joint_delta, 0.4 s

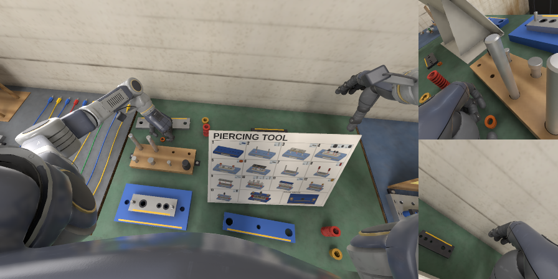R joints 70 64 -54 120 59 -101 27, 432 -300 326, 0 0 -100, 100 0 0, 96, tips 15 -12 123, 21 106 124, 4 106 125, -13 107 122, -28 104 102. L joints 48 58 -92 50 101 -86 -101, 431 260 9, -20 5 -98, 26 97 0, 26, tips 16 -19 107, 16 -75 108, 6 -43 74, -10 -41 66, -21 -39 60. Torso joints 712. Base. Head 8 62. Camera 97 9 694, 46 7 -88, 14 -99 0

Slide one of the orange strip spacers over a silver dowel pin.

R500500500500500500500500 L487485505468497507476492t500496500i500508500m500500500r500500500l500500500
